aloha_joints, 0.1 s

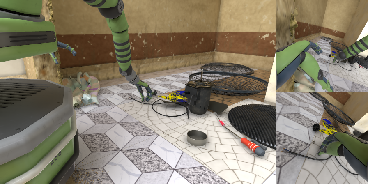R joints 15 95 -10 52 74 -30 -46, 744 -392 16, 6 0 -100, 62 -79 4, 12, tips 23 56 144, 23 84 144, 6 82 144. L joints 10 64 4 116 -53 -50 34, 569 -5 306, -1 -77 -64, -95 22 -24, 118, tips 15 27 141, 23 -110 144, 6 -110 144. Torso joints 17. Camera -341 -573 452, 93 17 -33, 18 -98 0
[0.182, 1.119, 0.074, 2.018, -0.919, -0.871, 0.594, 1.00, 0.015, 0.027, 0.141, 0.023, -0.110, 0.144, 0.006, -0.110, 0.144, 0.269, 1.655, -0.171, 0.913, 1.286, -0.518, -0.796, 0.10, 0.023, 0.056, 0.144, 0.023, 0.084, 0.144, 0.006, 0.082, 0.144, 0.017]

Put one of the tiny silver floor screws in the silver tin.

[0.182, 1.119, 0.074, 2.018, -0.919, -0.871, 0.594, 1.00, 0.015, 0.027, 0.141, 0.023, -0.110, 0.144, 0.006, -0.110, 0.144, 0.269, 1.655, -0.171, 0.913, 1.286, -0.518, -0.796, 0.09, 0.023, 0.056, 0.144, 0.024, 0.080, 0.144, 0.006, 0.082, 0.144, 0.017]
